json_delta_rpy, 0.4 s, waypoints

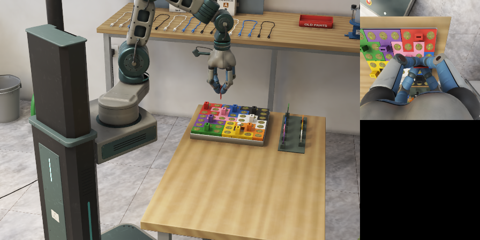R 457 -107 917, 1 0 -100, 98 -19 1, 4, tips 0 -10 157, 11 0 157, 0 12 156, -12 0 156. Base. Camera -1010 -1463 1740, 61 66 -43, 73 -68 1

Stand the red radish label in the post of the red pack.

{"arm": {"position": {"x": -33.3, "y": 44.0, "z": -5.9}, "rotation": {"roll": 0.2, "pitch": 0.4, "yaw": 0.0}, "grip": 0.00, "thumb": {"thumb_x": 0.0, "thumb_y": 11.5, "thumb_z": -6.7}, "index": {"index_x": -15.9, "index_y": 0.0, "index_z": -9.7}, "middle": {"middle_x": 0.0, "middle_y": -13.9, "middle_z": -8.0}, "ring": {"ring_x": 16.4, "ring_y": 0.0, "ring_z": -9.7}}}
